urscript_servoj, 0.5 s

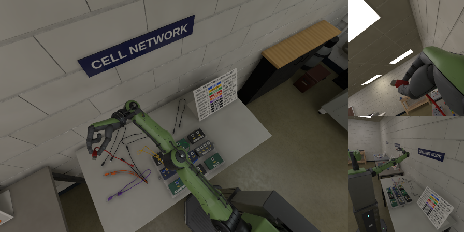R joints 23 107 14 87 170, 264 -687 1548, 73 68 -3, 57 -58 58, 2, tips 17 35 124, 16 60 125, 7 45 63, -10 43 56. Torso joints 747. Base. Camera 169 -415 2116, -31 -29 -91, -72 70 2
servoj([0.3952, 1.8616, 0.2524, 1.5237, 2.9683])
rq_move(249)
set_thumb([0.017, 0.035, 0.124])
set_index([0.016, 0.060, 0.125])
set_middle([0.007, 0.045, 0.063])
set_ring([-0.010, 0.043, 0.056])
set_torso([0.747])
set_base([0.000, 0.000, 0.0000])

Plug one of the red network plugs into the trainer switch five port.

servoj([0.3943, 1.8617, 0.2508, 1.5250, 2.9676])
rq_move(255)
set_thumb([0.018, 0.047, 0.120])
set_index([0.017, 0.048, 0.121])
set_middle([0.007, 0.045, 0.062])
set_ring([-0.010, 0.042, 0.056])
set_torso([0.806])
set_base([0.000, 0.000, 0.0004])
